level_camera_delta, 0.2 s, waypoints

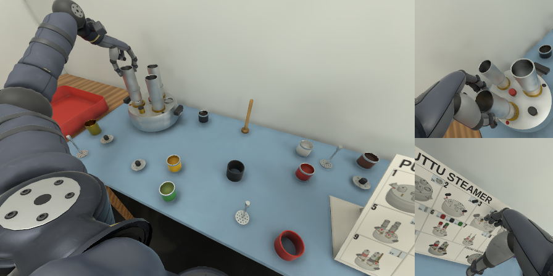R 558 294 17, 0 100 0, 57 0 82, 96, tips 15 -12 123, 21 106 124, 4 106 125, -13 107 122, -28 104 102. L -319 285 666, 1 100 0, -57 1 -82, 43, tips 15 -16 125, 24 -74 126, 6 -74 125, -10 -43 56, -22 -42 51. Base. Head 35 45. Camera 534, 0 71 71, 100 0 0

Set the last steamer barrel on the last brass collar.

R500500500t500500500 L501505501500500499485t501477496i499512498m500511497r500500500l500500500 B500500500
